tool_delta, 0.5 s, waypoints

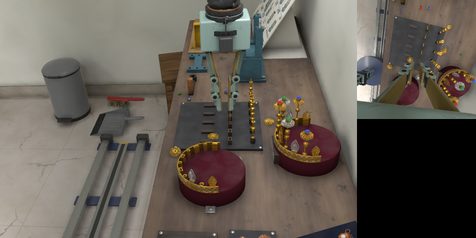R 77 600 937, -1 100 -2, 100 1 -2, 18. Camera 730, -5 57 82, 100 8 0

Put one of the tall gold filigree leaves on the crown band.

R544518527499502510500
